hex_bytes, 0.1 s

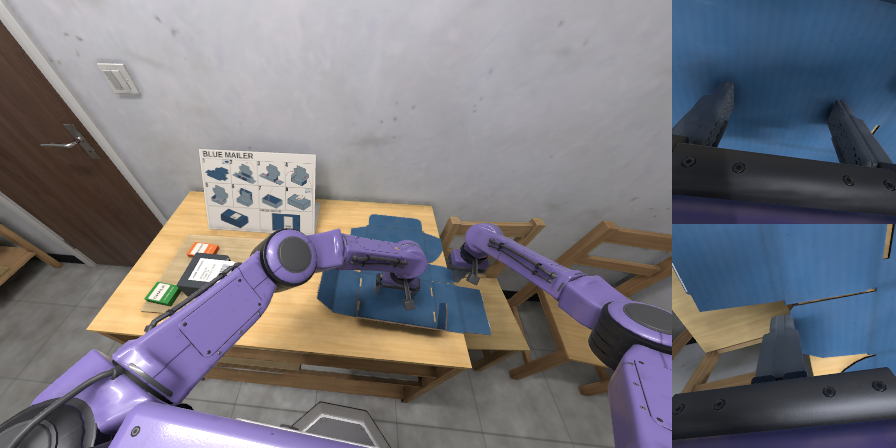R 401 720 413, 1 100 0, -99 1 15, 0. L 181 715 358, 1 100 8, -99 0 15, 94. Base. Head 9 48. Camera 731, 0 74 67, 100 0 0

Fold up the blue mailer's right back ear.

80580F7A6800800800FFF800800800800800800000800800800800800
